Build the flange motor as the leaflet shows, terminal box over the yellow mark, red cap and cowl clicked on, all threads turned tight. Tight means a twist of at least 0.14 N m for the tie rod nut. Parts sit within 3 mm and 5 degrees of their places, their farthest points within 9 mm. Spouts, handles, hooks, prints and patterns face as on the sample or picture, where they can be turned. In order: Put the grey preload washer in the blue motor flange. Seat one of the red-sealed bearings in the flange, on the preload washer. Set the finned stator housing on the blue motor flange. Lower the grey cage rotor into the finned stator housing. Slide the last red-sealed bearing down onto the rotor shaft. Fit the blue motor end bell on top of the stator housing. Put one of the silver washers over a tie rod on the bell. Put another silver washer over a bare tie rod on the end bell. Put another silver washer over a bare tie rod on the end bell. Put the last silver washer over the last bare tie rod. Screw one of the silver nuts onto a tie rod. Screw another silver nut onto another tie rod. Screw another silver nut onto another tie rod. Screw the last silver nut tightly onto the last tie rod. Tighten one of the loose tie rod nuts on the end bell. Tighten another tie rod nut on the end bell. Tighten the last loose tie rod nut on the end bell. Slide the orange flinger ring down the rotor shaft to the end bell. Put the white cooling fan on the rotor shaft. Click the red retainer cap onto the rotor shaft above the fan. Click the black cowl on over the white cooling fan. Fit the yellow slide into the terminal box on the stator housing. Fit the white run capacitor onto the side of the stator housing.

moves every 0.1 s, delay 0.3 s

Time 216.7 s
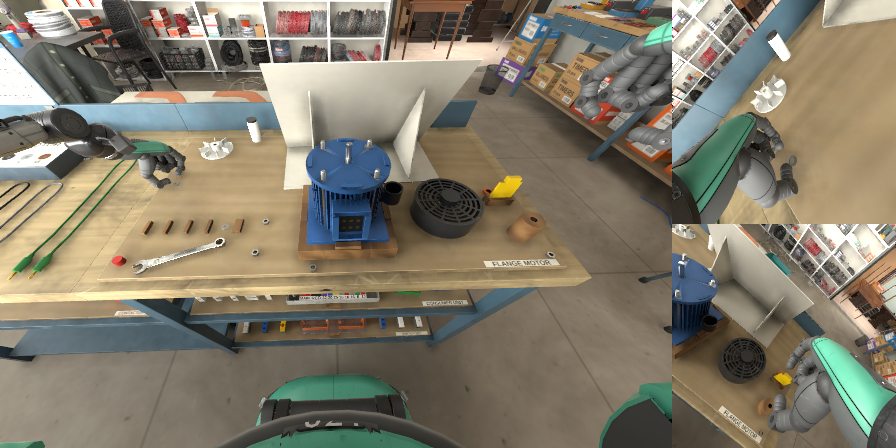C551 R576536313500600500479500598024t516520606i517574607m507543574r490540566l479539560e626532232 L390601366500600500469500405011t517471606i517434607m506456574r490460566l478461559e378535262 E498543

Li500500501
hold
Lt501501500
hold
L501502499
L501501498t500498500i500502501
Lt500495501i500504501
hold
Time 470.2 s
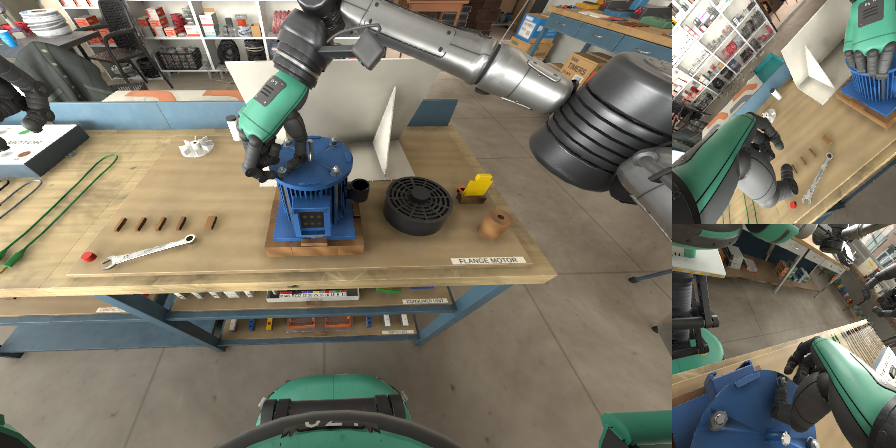C551 R475561323500600500425500434009t517529607i518564607m507543575r490540566l479539560e563529302 L413536306500600501486501401011t517472607i518434608m506457574r490460566l478461559e369532222 E498543

R501499499500503500500t501500500i501495500
R501499500500521500500t500497500i500497500e522496497
R501500501500540500500t501502497i501496497m500500499r500500499l500500499
R502500502500551500500t501509495i502491494m500500497r500500497l501500498
R503499502500554500500t502515492i503487491l501500497e542482486
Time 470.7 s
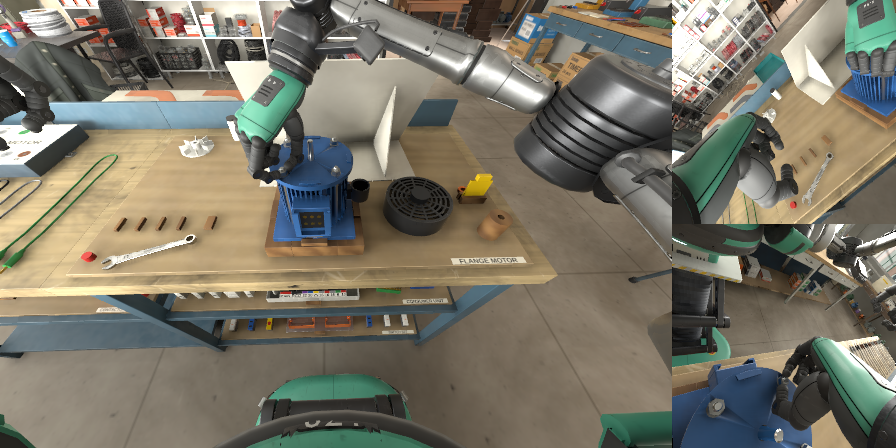C551 R475561322500600500430500428003t517533607i519558609m507543575r490540566l479539560e560529303 L413536306500600501486501401011t517472607i518434608m506457574r490460566l478461559e369532222 E498543

R503499501500554501500t501513494m500500497r500500497
R503499501500553501500t502514493i503485491m500500497r500500497l501500497
R503499501500552501500m500500497r500500497
R503499500500550501500m500500497r500500497l500501498e501465489
R503499499500551500500m500500497r500500497l500500498
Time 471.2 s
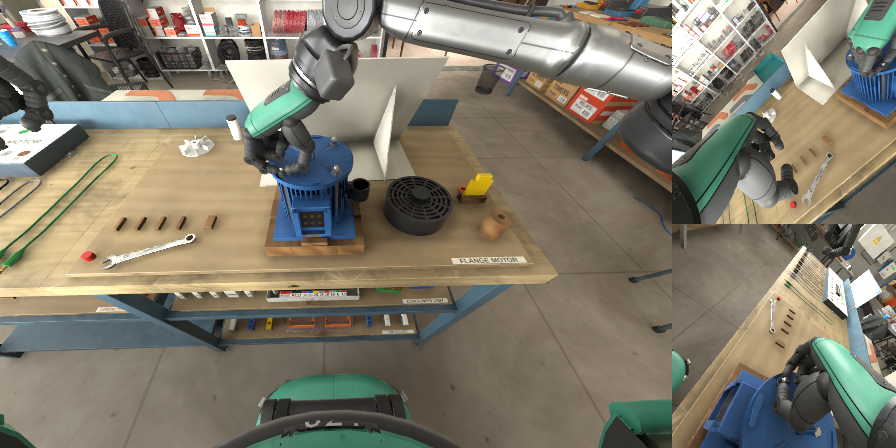C551 R476561323501600500401501511001t518534605i518558607m507543571r490540562l479539557e578522297 L413536306501600501486501401011t517472607i518434608m506457574r490460566l478461559e369532222 E498543

R503499499500552500500
R503499499500554500500t501513493m500500497r500501498l500501498e466470498
R502499498500555500500
R502499498500555499500e452479500
R502499498500554499500m500501498r499501499l500501499
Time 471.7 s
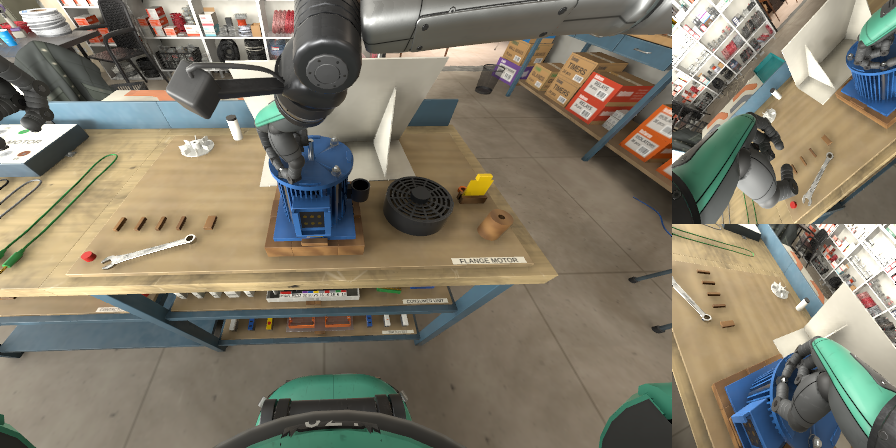C551 R477561323500600499449500586001t518535606i519558608m507544567r491540558l479539553e577506293 L413536306500600501486501401011t517472607i518434608m506457574r490460566l478461559e369532222 E498543

R501499498500554500500e450492499
R501499498500554500500
R501499498500543500500t500507497i501492496e462499497
R501499499500524500500t500501500i500500499m500499501r501500500
R501499500500508500500t500499500i500501500
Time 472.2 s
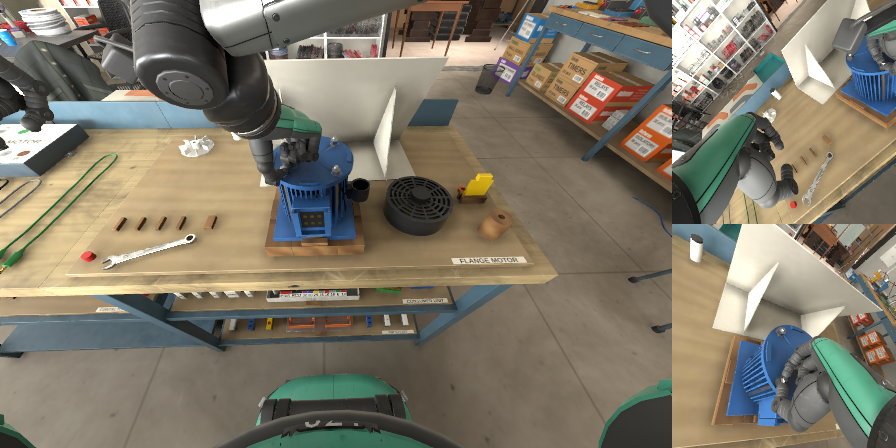C551 R477561322499600500544500590001t519534606i519557608m507545563r490542557l478541551e554497293 L413536306500600501486501401011t517472607i518434608m506457574r490460566l478461559e369532222 E498543

R502499500500500500500t500498500i500502500
R502500500500485500500t500498500i500502500
R501500502500465500500t500497500i500503500
R500500502500451500500t499493500i499507499m500500504r499499504l500500502
R500500502500446500500m500500506l500499503e549504501
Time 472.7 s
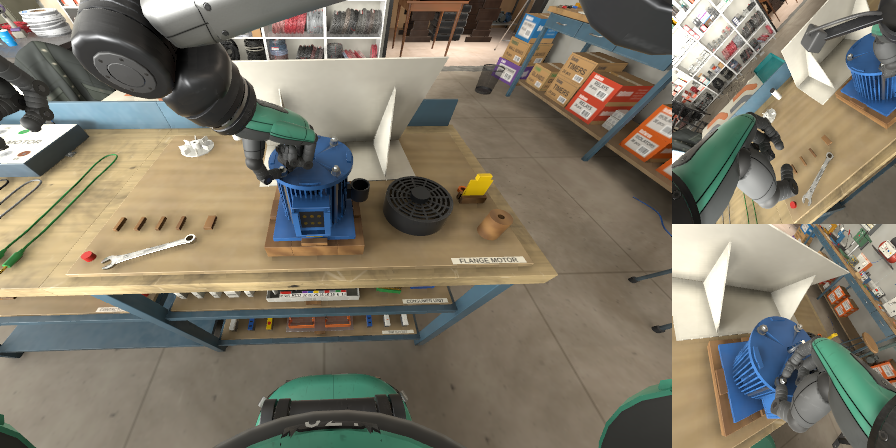C551 R478561322500600500568500574004t519532607i518559608m507544564r491542557l478541551e543497292 L413536306500600501486501401011t517472607i518434608m506457574r490460566l478461559e369532222 E498543

R500499501500446500500t499497500m500500506l501497504
R499499501500446501500t500501500m499500506r500500505l500498505e550515499
R499500501500446501500t500502500
R499500501500446501500r500500504l500501503
R499500501500447501500l501500502e530528501
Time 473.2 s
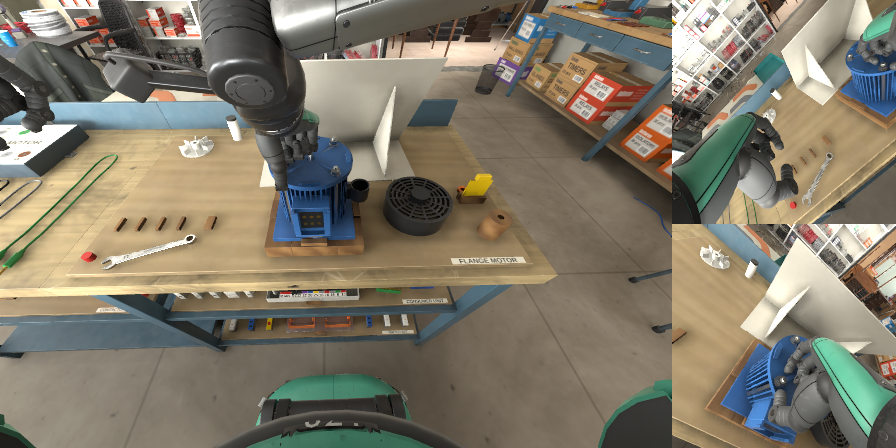C551 R477561323501600500486501599014t518526607i517566607m507543570r490540561l479539555e563498293 L413536306501600501486501401011t517472607i518434608m506457574r490460566l478461559e369532222 E498543

R498499502500448501500m500500501
R498499501501450501500
R498500501500451501500e498541512
R498500501500451501500
R498501500500448500500
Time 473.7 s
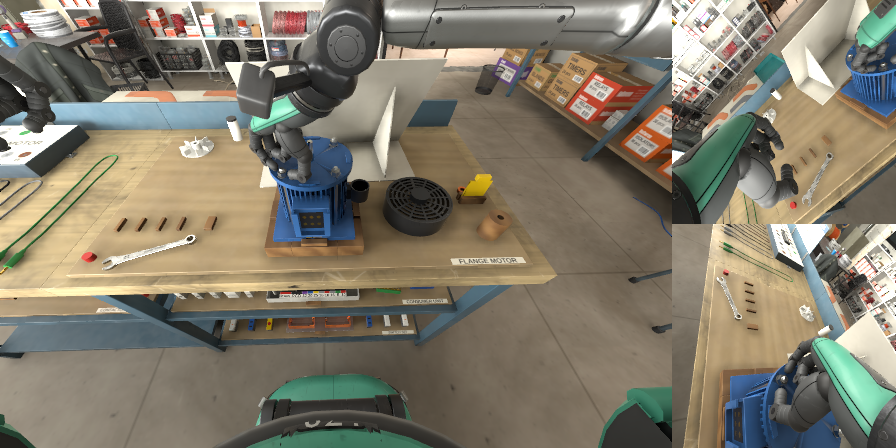C551 R476561323501600500407501537012t518527607i517567607m506543574r490540566l479539559e581515295 L413536306500600501486501401011t517472607i518434608m506457574r490460566l478461559e369533222 E498543

R498500499500446500500t500501500
R498500498500446500500t500504499i501496499m500501499r500500499l500501499
R498500498500451500500t500502500i500498500m500501500r500500501l500501500e456506509
R499500498500469500500t500505498i501495498m500500499r500500499l500500499
Rt500499500i500500501m500500501r500500501l500500501
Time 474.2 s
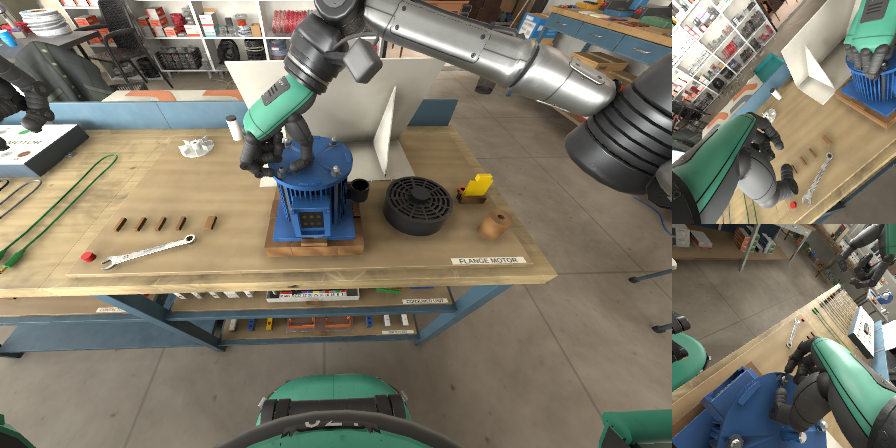C551 R476561323500600500410500456012t518528607i517566607m506543574r490540566l479539559e572528300 L413536306500600501486501401011t517472607i518434608m506457574r490460566l478461559e369532222 E498543

Rt500503499i500496499m500500499r500500499l500500499
Rt500498501i500502501m500500501r500500501l500500501
Ri500502501
R499500500500500500500i500502501
R499500500500496500500t499498500i499502500
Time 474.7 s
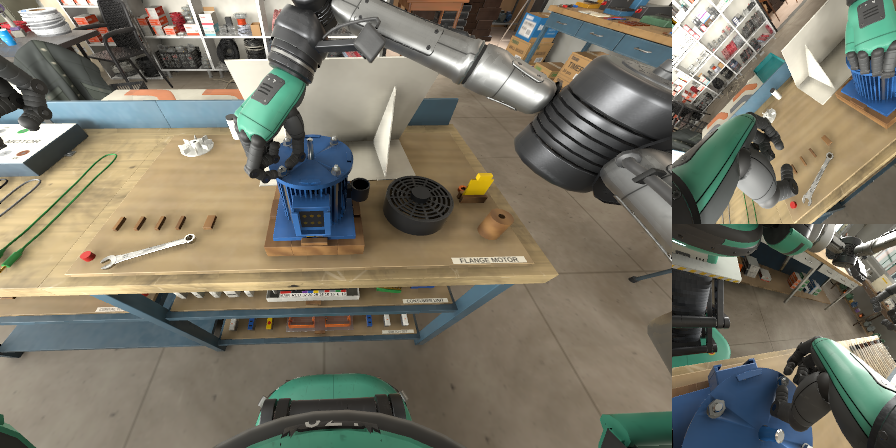C551 R475561322500600500432500427006t518532605i518562607m506543573r490540566l479539559e560530303 L413535306500600501486501401011t517472607i518434608m506457574r490460566l478461559e369532222 E498543

R499500500500490500500t500499500i500499500
R498500500500488500500t500505500i500495500
R499499500500491500500t500505500
Rt500504500i500495500
R500500500500501500500t500497500i501495500
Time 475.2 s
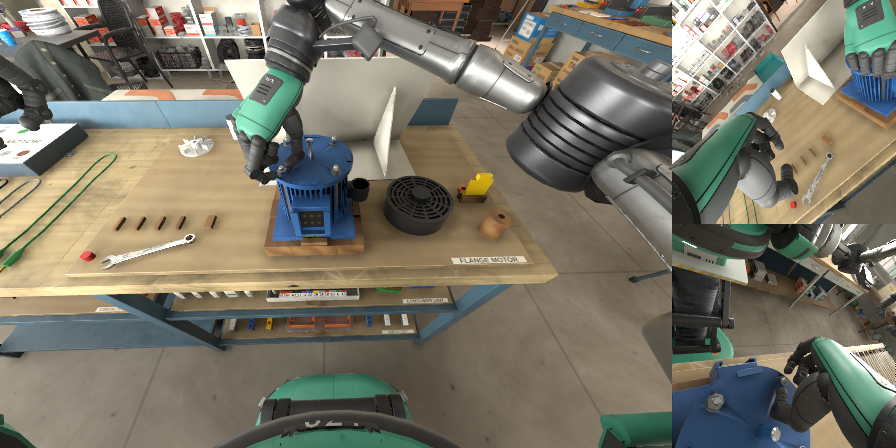C551 R475561322500600500439500421009t517529606i518564608m506543574r490540567l478539560e557530303 L413535306500600501486501401011t517472607i518434608m506457574r490460566l478461559e369532222 E498543

R500500500i501495500
R500500500500499500500i500497500
R501500501500510500500t501506498i501495497m500500499r500500498l501500499
R501500502500530500500t501512495i502490493m500500497r500500497l501500497e531497497
R502499502500543500500t502515493i503487491m500500497r500500497
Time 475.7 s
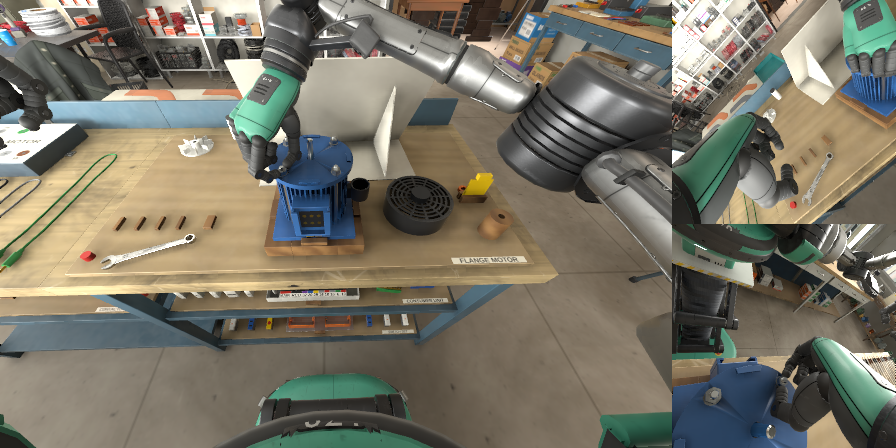C551 R475561322500600500442499418005t517530606i519558609m506543574r490540567l478539560e555530303 L413535306500600501486501401011t517472607i518434608m506457574r490460566l478461559e369532222 E498543

R503499502500548500500m500500497r500500497l501500497
R503499501500549501500t502514493i503485491m500500497r500500497e541488489
R502499501500549501500m500500497r500500497l500500498
R502499500500548501500m500500497r500500497l500500498
R502499500500548501500m500500497r500500497l500500498
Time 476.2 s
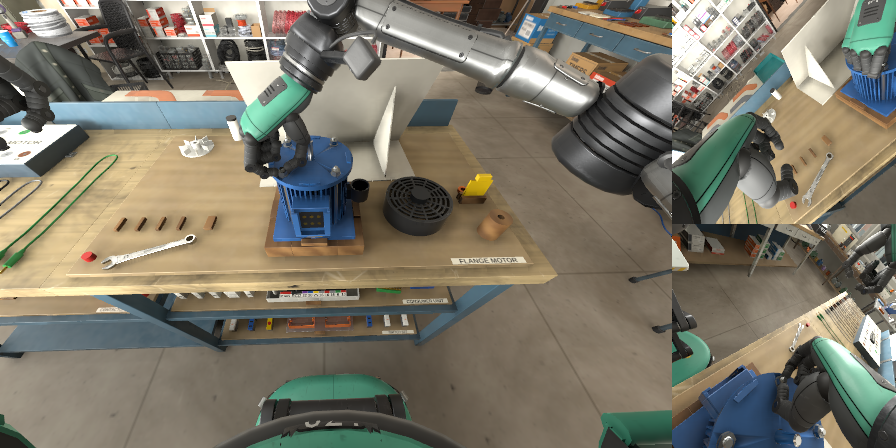C551 R475561323501600500406500466001t517534605i518557608m506543570r490540563l479539556e569529301 L413536306500600501486501401011t517472607i518434608m506457574r490460566l478461559e369532222 E498543

R502499499500548500500e508466490
R502499499500548500500m500500497r500501498l500501498
R501499498500548500500
R501499498500548501500
R501499498500549500500m500501499r499501499l500501499e471475500
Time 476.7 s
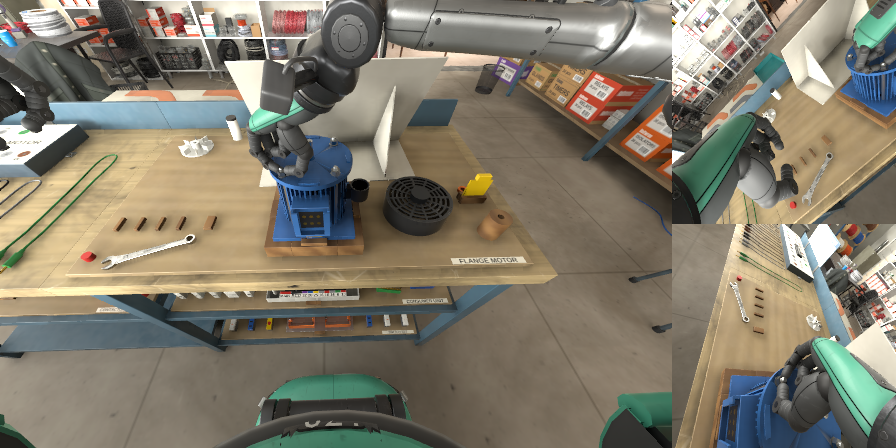C551 R476561324500600500414500550001t517534606i519557608m506543566r490540559l479539553e581516295 L413536306500600501486501401011t517472607i518434608m506457574r490460566l478461559e369532222 E498543

R500499498499549500500
R500499498500549499500e457480501
R500499498500548499500m500501499r500501499l500501499
R499499498500548499500e453490500
R499499498499549500500
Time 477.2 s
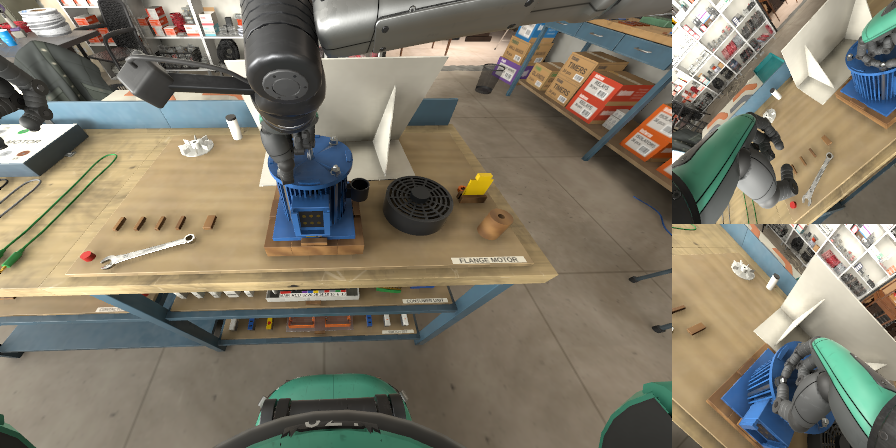C551 R477561323499600500492500600001t517534606i519557609m506544563r490541557l478541551e565501294 L413535306500600501486501401011t517472607i518434608m506457574r490460566l478461559e369532222 E498543

R499499499499538500500t501507497i501493496
R499499500499521499500t501500500i500499500m500499501r500499501l500499501
R499499500t501499500i500501500
R499500500499499500500t501498500i500502500e498497498
R500500501500484500500t501497499i500502499
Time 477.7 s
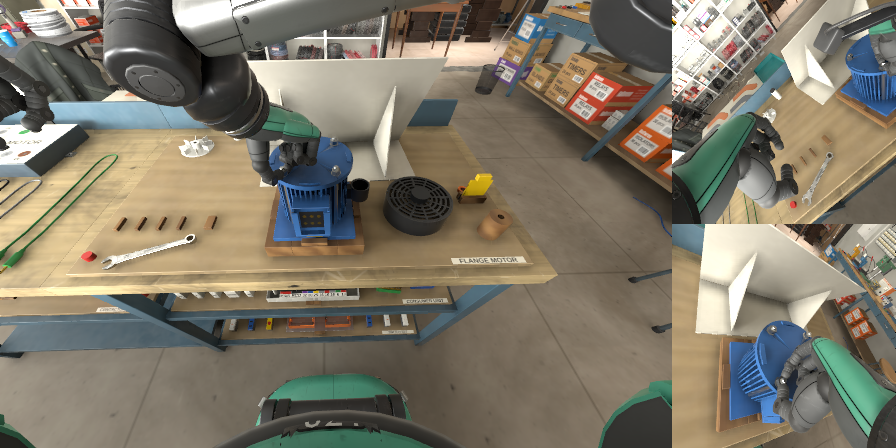C551 R477561322499600500556500583002t516534607i519557609m506545562r490542556l478542551e549499294 L413536306500600501486501401011t517472607i518434608m506457574r490460566l478461559e369532222 E498543

R500500502500465500500t500496499i500503499
R500500501500453500500t500492501i499509499m500500504r500500503l501500501
R501500501500449500500t500495500i499507499m500500506r500499503l501497503e547508500
R501499500500461500500t500499500m500500506l501498505
R500499500500481500500i499501500m500500506r500500505l500500504
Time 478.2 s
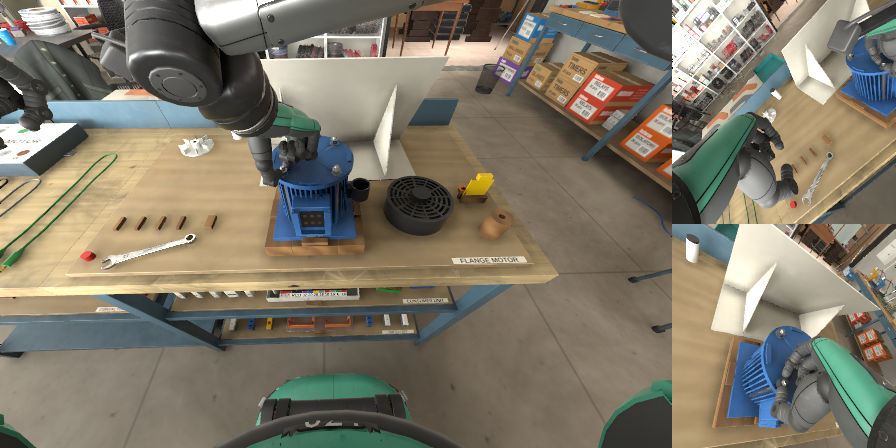C551 R477561323500600500529500596008t517529606i519561608m506544564r490541557l478541552e553499294 L413536306501600501486501401011t517472607i518434608m506457574r490460566l478461559e369532222 E498543

R499500500500495500500t500502500m500500505r500500505l501500503
R499500500l500500502
Ri500499500m500500502r500500503l500500503
R501500500500501500500t500501499i500498499r500500501l500500502
R501500500500503500500t501505498i501495498m500500498r500500499l501500499
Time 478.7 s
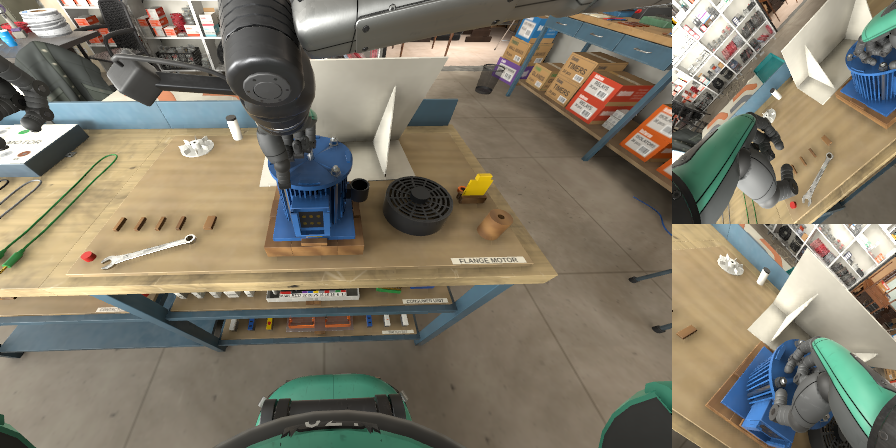C551 R477561323500600500484500599013t517527606i517567608m506544573r490540564l479539557e567502294 L413536306500600501486501401011t517472607i518434608m506457574r490460566l478461559e369532222 E498543

R500500500500493500500t500502500i500498500m500500499r499500500l501500500
R498500500500474500500t500499501i500501501m500500501r500500501
R499500501500461500500t500498501l500500501e529514498
R500499501500458500500i500500501m500500501
R500499501500467501500t500504500i500495500
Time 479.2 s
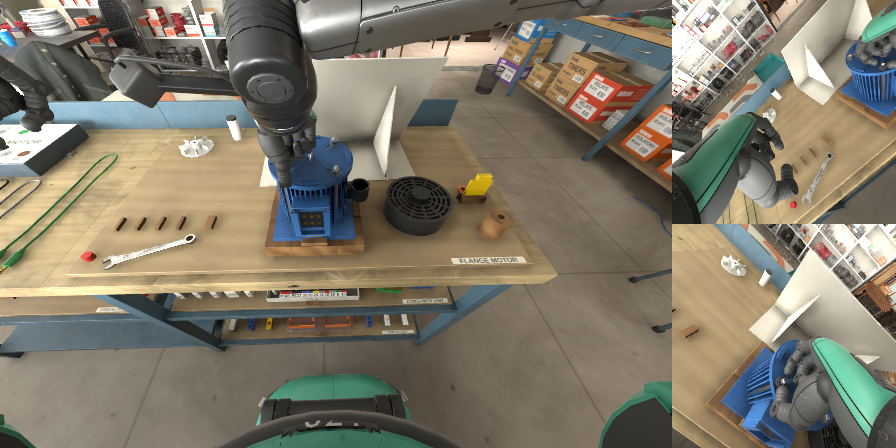C551 R477561323500600500477500597008t518530606i518564607m506544573r490540565l479539559e568502294 L413536306501600501486501401011t517472607i518434608m506457574r490460566l478461559e369532222 E498543

R499499501500481501500
Rt500504500i501494499
R500500499500501500500t500501500i501495500
Rt500498500i501495500
R500500500500499500500t500497500i500495500
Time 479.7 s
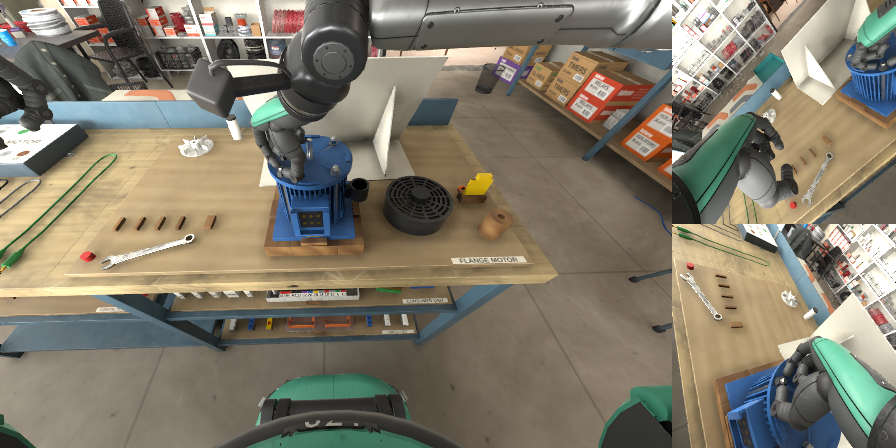C551 R476561323500600500430500571006t517531606i518561608m506543574r490540566l479539559e578509294 L413535306500600501486501401011t517472607i518434608m506457574r490460566l478461559e369532222 E498543

R500500500500505500500t501506497i501494496m500500499r500500499
R501500499500519500500t502520490i503484488m500500497r500500497l500500498
R501500498500528500500t504529482i506477480m500500497l501500497e484483499
R501500498500531500500t504529481i506475479l501500498
R500500499500525500500t502514492i502486491l501500500
